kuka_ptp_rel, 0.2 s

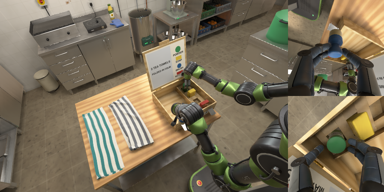R joints -18 38 60 -32 -72 -127, 722 -76 98, 1 -1 -100, -85 53 -1, 61, tips 0 -40 145, 12 38 146, -12 38 146. L joints 9 -4 143 10 -94 -155, 441 200 236, 14 -38 -91, 94 34 1, 27, tips 0 22 145, 12 -20 145, -12 -23 147. Torso joints 692. Base. Camera 134 540 952, 60 -24 -76, -48 -87 -11

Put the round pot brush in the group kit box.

R: PTP_REL {A1 0.23, A2 -0.95, A3 6.15, A4 0.49, A5 -3.92, A6 -2.76}
R: GRIP(61.0)
R: SET_thumb({thumb_x 0.0, thumb_y 1.4, thumb_z 0.0})
L: GRIP(12.0)
